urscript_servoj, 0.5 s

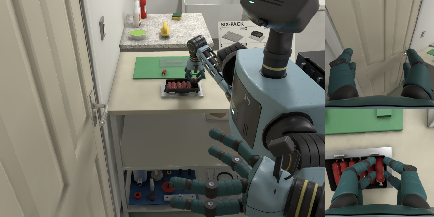R joints -24 20 77 113 20 -107 128, 99 -660 65, -6 -31 -95, -98 17 0, 15, tips 19 -16 131, 19 15 131, -19 15 130, -19 -14 131. L joints 6 45 69 133 -66 87 -99, 326 338 473, 78 -62 -7, -63 -78 -5, 112, tips 19 66 131, 19 -66 131, -19 -66 131, -19 66 131. Torso joints 736. Base. Camera 422 668 817, -10 -82 -57, -99 13 -1
servoj([-0.4156, 0.3466, 1.3372, 1.9659, 0.3463, -1.8741, 2.2255]) # right
rq_move(221) # right
set_thumb([0.019, -0.016, 0.131]) # right
set_index([0.019, 0.015, 0.131]) # right
set_middle([-0.019, 0.015, 0.130]) # right
set_ring([-0.019, -0.014, 0.131]) # right
servoj([0.0983, 0.7783, 1.2063, 2.3293, -1.1551, 1.5130, -1.7228]) # left
rq_move(0) # left
set_thumb([0.019, 0.066, 0.131]) # left
set_index([0.019, -0.066, 0.131]) # left
set_middle([-0.019, -0.066, 0.131]) # left
set_ring([-0.019, 0.066, 0.131]) # left
set_torso([0.736])
set_base([0.000, 0.000, 0.0000])

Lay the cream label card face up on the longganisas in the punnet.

servoj([-0.4159, 0.3444, 1.3356, 1.9647, 0.3437, -1.8696, 2.2248]) # right
rq_move(204) # right
set_thumb([0.019, -0.020, 0.131]) # right
set_index([0.019, 0.019, 0.131]) # right
set_middle([-0.019, 0.019, 0.131]) # right
set_ring([-0.019, -0.020, 0.131]) # right
